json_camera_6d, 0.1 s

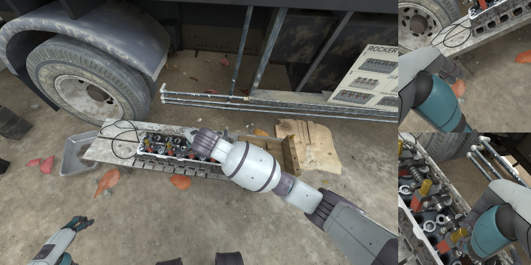R -32 75 764, 1 56 83, -32 -78 54, 0, tips 20 46 152, 24 75 154, 9 56 87. L -431 411 561, 0 57 82, 10 82 -57, 119, tips 21 13 152, 30 -130 154, 6 -130 154. Base. Head -6 55. Camera 1188, 0 -57 -82
{"right": {"position": [-0.032, 0.075, 0.764], "rotation": [-0.946, 0.275, -0.174, -0.325, -0.779, 0.537], "gripper": 0.000, "thumb": [0.020, 0.046, 0.152], "index": [0.024, 0.075, 0.154], "middle": [0.009, 0.056, 0.087]}, "left": {"position": [-0.431, 0.411, 0.561], "rotation": [0.995, -0.082, 0.057, 0.100, 0.818, -0.567], "gripper": 0.119, "thumb": [0.021, 0.013, 0.152], "index": [0.030, -0.130, 0.154], "middle": [0.006, -0.130, 0.154]}, "base": [0.000, 0.000, 0.000], "head": [-0.100, 0.965]}

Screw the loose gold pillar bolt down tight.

{"right": {"position": [-0.035, 0.076, 0.762], "rotation": [-0.946, 0.273, -0.177, -0.325, -0.778, 0.538], "gripper": 0.006, "thumb": [0.026, 0.040, 0.152], "index": [0.023, 0.079, 0.154], "middle": [0.009, 0.056, 0.087]}, "left": {"position": [-0.431, 0.411, 0.561], "rotation": [0.995, -0.082, 0.057, 0.100, 0.818, -0.567], "gripper": 0.119, "thumb": [0.021, 0.013, 0.152], "index": [0.030, -0.130, 0.154], "middle": [0.006, -0.130, 0.154]}, "base": [0.000, 0.000, 0.001], "head": [-0.100, 0.965]}
